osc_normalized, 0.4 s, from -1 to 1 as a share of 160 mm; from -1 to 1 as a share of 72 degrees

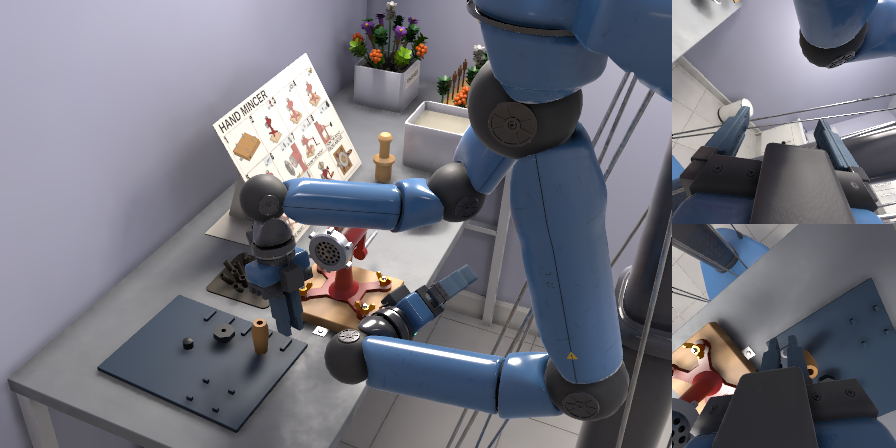R 412 120 80, -24 11 -97, 43 91 0, 14. L 180 12 157, -35 -94 0, -49 18 85, 94. Base. Camera -43 938 901, 35 -76 -55, -90 -43 1

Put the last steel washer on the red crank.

[0.239, -0.020, 0.239, 0.071, 0.254, -0.279, 1.00, 0.000, 0.000, 0.000, 0.000, 0.000, 0.000, -0.99, 0.000, 0.000, 0.000]
